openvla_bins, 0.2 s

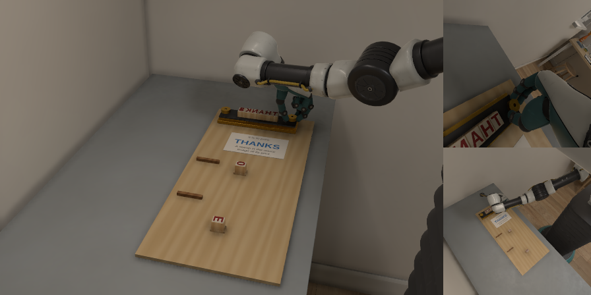R 185 -83 1279, 0 85 53, 97 -13 21, 18, tips 15 31 124, 24 64 125, 6 62 125, -10 42 56, -22 42 51. Base. Camera 654, 1 -85 -53

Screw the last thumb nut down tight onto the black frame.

128 128 128 128 128 128 7 127 127 128 128 128 128 128 128 128 128 128 128 128 128 128 128 128 128
